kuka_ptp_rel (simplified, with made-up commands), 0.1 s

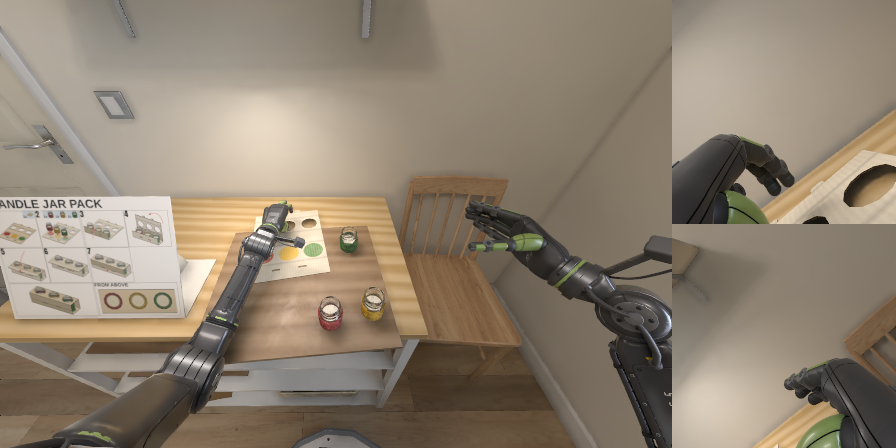R joints -3 43 19 126 -95 39 -121, 454 -244 263, 33 94 -5, 94 -33 8, 96, tips 15 -12 123, 21 106 124, 4 106 125, -13 107 122, -28 104 102. L joints 32 11 -13 73 -4 -25 20, 721 214 42, 68 -1 -73, -73 2 -68, 44, tips 14 -18 124, 24 -77 125, 6 -78 125, -10 -40 66, -22 -39 60. Torso joints 343. Base. Head 3 40. Camera 108 4 542, 77 5 -64, 6 -100 0

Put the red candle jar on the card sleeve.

L: PTP_REL {A1 0.01, A2 -0.03, A3 0.04, A4 -0.02, A5 0.04, A6 0.01, A7 -0.08}
L: GRIP(56.9)
L: SET_thumb({thumb_x 0.5, thumb_y 1.1, thumb_z 0.5})
